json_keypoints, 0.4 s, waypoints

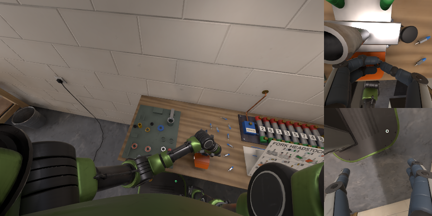R 32 -207 538, 8 -3 -100, 95 -29 9, 126, tips 0 -75 146, 12 74 147, -12 74 147. L 299 -274 898, -1 -7 -100, -19 -98 7, 4, tips 0 13 128, 12 -8 129, -12 -8 129. Base. Camera 101 4 1727, 53 5 -84, 8 -100 0
{"right": {"points": [21.7, -203.4, 657.1, -37.7, -185.1, 531.1, 101.3, -228.0, 544.0], "thumb": [0.0, -74.9, 145.6], "index": [11.5, 73.7, 146.7], "middle": [-11.5, 73.7, 146.7]}, "left": {"points": [300.5, -266.3, 1017.7, 296.4, -285.8, 898.8, 301.1, -262.6, 897.2], "thumb": [0.0, 12.6, 128.4], "index": [11.5, -8.0, 129.3], "middle": [-11.5, -8.5, 129.2]}, "base": [0.0, 0.0, 0.000]}

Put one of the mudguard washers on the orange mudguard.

{"right": {"points": [21.6, -203.6, 657.0, -37.8, -185.3, 531.0, 101.3, -228.2, 544.0], "thumb": [0.0, -74.8, 145.6]}, "left": {"points": [300.5, -266.0, 1016.6, 296.7, -283.6, 897.6, 300.6, -264.1, 896.2], "thumb": [0.0, 8.1, 125.8], "index": [11.5, -5.9, 128.8], "middle": [-11.5, -6.2, 128.2]}}
